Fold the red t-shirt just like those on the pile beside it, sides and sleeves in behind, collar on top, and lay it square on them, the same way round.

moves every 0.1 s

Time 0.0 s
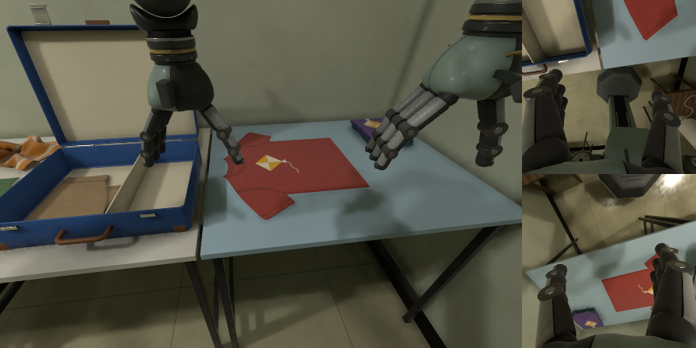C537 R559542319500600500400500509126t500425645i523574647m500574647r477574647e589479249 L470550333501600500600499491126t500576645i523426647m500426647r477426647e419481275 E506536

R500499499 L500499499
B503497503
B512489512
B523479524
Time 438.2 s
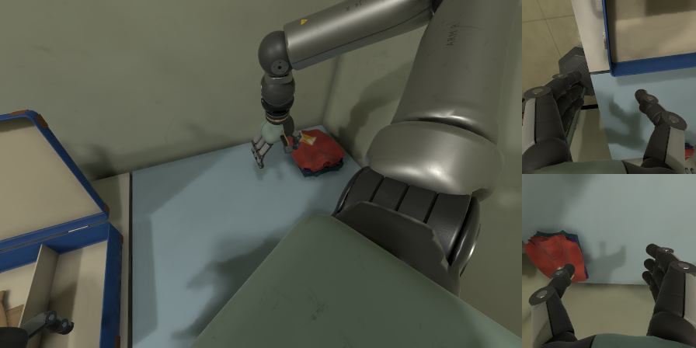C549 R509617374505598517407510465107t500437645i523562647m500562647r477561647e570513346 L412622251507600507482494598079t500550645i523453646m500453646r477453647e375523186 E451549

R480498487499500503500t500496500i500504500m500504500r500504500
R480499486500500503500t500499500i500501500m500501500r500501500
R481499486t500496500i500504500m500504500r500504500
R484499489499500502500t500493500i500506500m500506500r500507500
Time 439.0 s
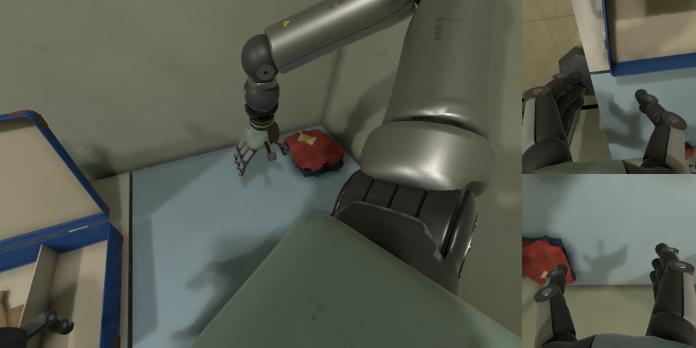C549 R499617368501599516406506465126t500426645i523574647m500573647r477573647e563510348 L412622251507600507482494598079t500550645i523453646m500453646r477453647e375523186 E451549

R500499499
hold
hold
hold
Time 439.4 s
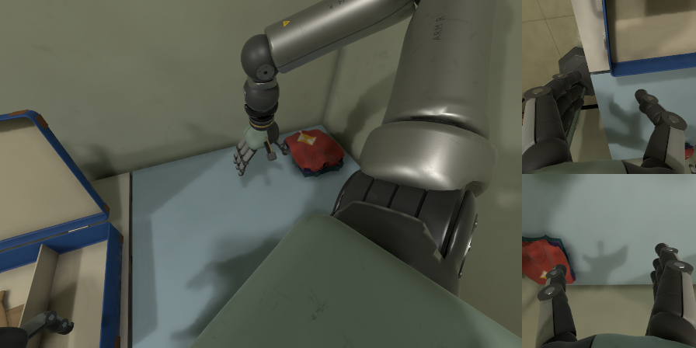C549 R499617368500599516406506465126t500424645i523574647m500574647r477574647e563510348 L412622251507600507482494598079t500550645i523453646m500453646r477453647e375523186 E451549

hold
hold
hold
hold
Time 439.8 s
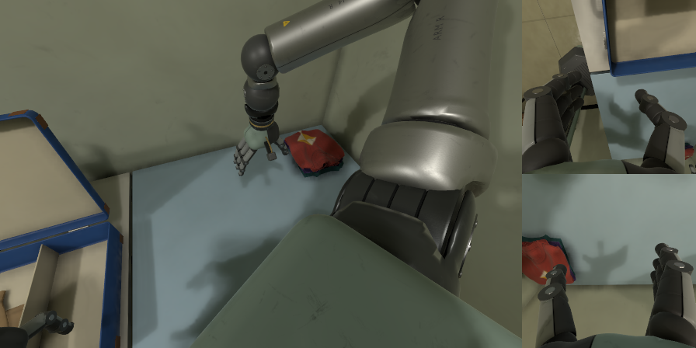C549 R499617368500599516406506465126t500424645i523574647m500574647r477574647e563510348 L412622251507600507482494598079t500550645i523453646m500453646r477453647e375523186 E451549

hold
hold
hold
hold
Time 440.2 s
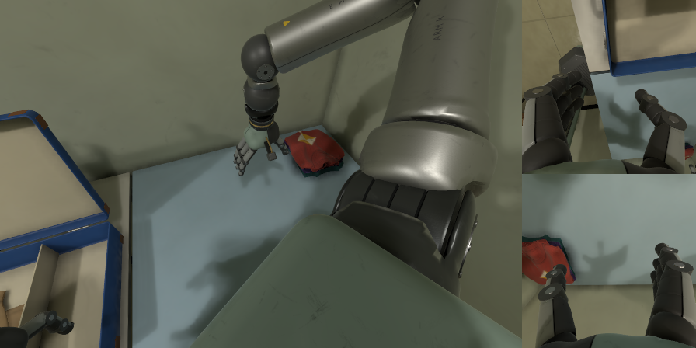C549 R499617368500599516406506465126t500424645i523574647m500574647r477574647e563510348 L412622251507600507482494598079t500550645i523453646m500453646r477453647e375523186 E451549

done
